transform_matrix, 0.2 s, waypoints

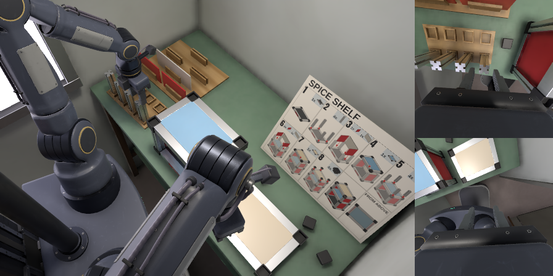R 303 -171 1144, 0 0 -100, 1 -100 0, 42. L 278 376 919, 0 1 -100, 35 -94 -1, 42. Base. Camera 211 -342 1746, 22 49 -85, 92 -40 0
right matrix: 1.000 0.005 -0.003 0.303 0.005 -1.000 0.004 -0.171 -0.003 -0.004 -1.000 1.144; gripper: 0.042
left matrix: 0.938 0.347 -0.002 0.278 0.347 -0.938 0.005 0.376 0.000 -0.005 -1.000 0.919; gripper: 0.042
base: 0.000 0.000 0.000

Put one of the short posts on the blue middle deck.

left matrix: 0.938 0.347 -0.002 0.279 0.347 -0.938 0.005 0.376 0.000 -0.005 -1.000 0.904
